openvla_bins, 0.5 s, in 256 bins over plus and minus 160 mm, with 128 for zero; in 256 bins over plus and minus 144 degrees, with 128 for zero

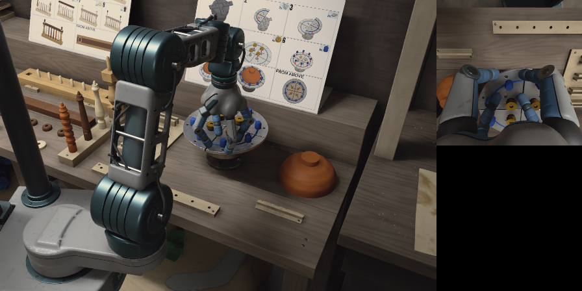R 13 -16 1114, 0 80 60, -31 -57 76, 59, tips 0 -40 157, 38 0 157, 0 39 157, -38 0 157. Base. Camera 786, 0 -80 -60

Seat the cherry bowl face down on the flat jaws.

130 118 120 128 128 128 102 128 128 128 128 128 128 128 128 128 128 128 128 128 128 128
